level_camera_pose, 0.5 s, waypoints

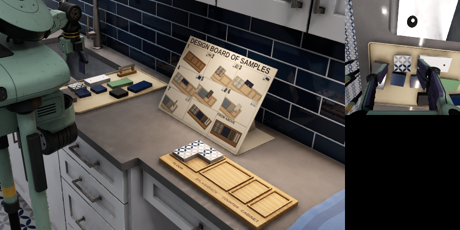R -383 688 1699, 0 100 0, 70 0 71, 70. Base. Camera 1681, 1 46 89, 100 -3 0
R404672675500600500570500571070 B500500500

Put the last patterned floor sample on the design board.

R404683675500600500572500570065
